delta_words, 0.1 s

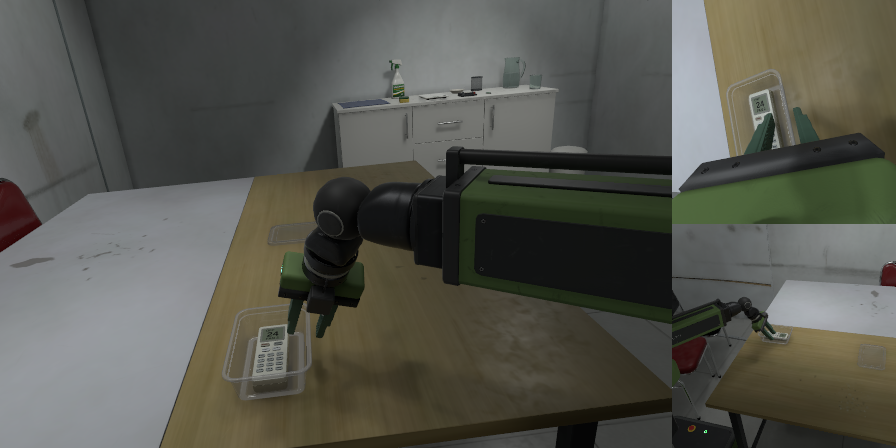R -80 395 587, -29 87 39, 96 29 8, 34. Camera 459, -3 36 93, 100 8 0

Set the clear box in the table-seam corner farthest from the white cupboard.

R up 30 near 1 tipaway 1 tipleft 1
